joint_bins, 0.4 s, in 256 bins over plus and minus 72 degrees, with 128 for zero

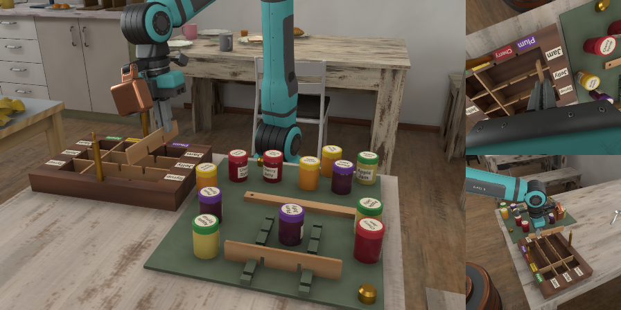R joints 9 0 107 7 73 -13, 642 -64 125, 0 11 -99, -4 99 11, 4. Camera 1388 472 467, -82 -40 -42, -44 90 -1

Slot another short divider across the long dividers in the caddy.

132 129 132 129 124 116 0
